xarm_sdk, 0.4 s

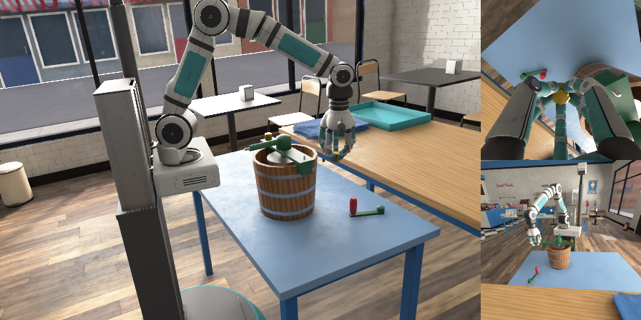R 544 -145 984, -4 1 -100, -22 97 2, 21, tips 0 -18 146, 18 -5 146, 11 16 146, -11 15 146, -18 -6 146. Base. Camera 38 -1109 1412, 18 91 -37, 97 -23 -10
arm.set_servo_cartesian([543.9, -144.7, 984.2, 178.8, -2.3, -167.0])
arm.set_gripper_position(115)
arm.move_thumb(0.0, -18.0, 145.8)
arm.move_index(17.7, -5.0, 145.7)
arm.move_middle(11.3, 15.5, 145.7)
arm.move_ring(-11.2, 15.2, 145.7)
arm.move_little(-18.4, -6.0, 145.6)
base.move(0.0, 0.0, 0.0)

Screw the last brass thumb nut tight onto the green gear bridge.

arm.set_servo_cartesian([481.4, -114.3, 1021.1, 179.2, -0.8, -134.8])
arm.set_gripper_position(34)
arm.move_thumb(0.0, -2.3, 137.0)
arm.move_index(-3.0, -0.2, 132.9)
arm.move_middle(-3.5, -1.5, 131.8)
arm.move_ring(1.8, -2.8, 132.7)
arm.move_little(2.5, 2.9, 131.8)
base.move(0.0, -0.1, 0.0)
